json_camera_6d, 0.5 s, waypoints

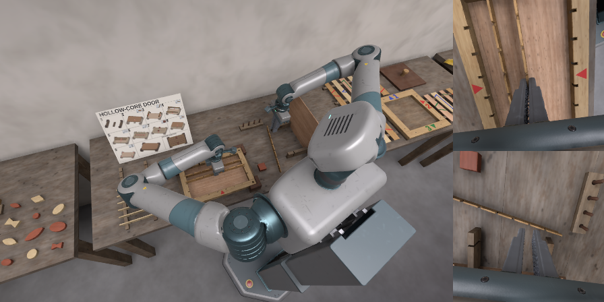R 262 -124 1208, -2 52 85, -33 -81 49, 14. L -55 111 1114, -2 52 85, 33 81 -49, 3. Base. Camera 1904, 2 -52 -85
{"right": {"position": [0.262, -0.124, 1.208], "rotation": [-0.943, 0.273, -0.191, -0.332, -0.808, 0.487], "gripper": 0.014}, "left": {"position": [-0.055, 0.111, 1.114], "rotation": [0.943, -0.274, 0.188, 0.331, 0.808, -0.488], "gripper": 0.003}, "base": [0.000, 0.000, 0.000]}

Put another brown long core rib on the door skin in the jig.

{"right": {"position": [0.262, -0.124, 1.208], "rotation": [-0.943, 0.273, -0.190, -0.332, -0.808, 0.487], "gripper": 0.014}, "left": {"position": [-0.055, 0.123, 1.134], "rotation": [0.943, -0.274, 0.187, 0.331, 0.808, -0.487], "gripper": 0.000}, "base": [0.000, 0.000, 0.000]}
